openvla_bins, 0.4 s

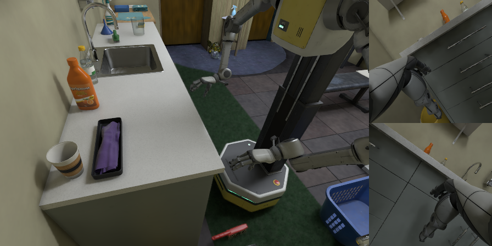R 103 -218 1370, -52 75 40, -80 -28 -53, 104, tips 9 -10 133, 25 113 135, 7 113 136, -11 114 132. L 269 201 901, -54 64 55, 82 25 51, 104, tips 9 10 133, 25 -111 135, 7 -112 135, -12 -114 132. Base. Camera 1505, 3 -75 -66

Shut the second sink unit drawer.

done
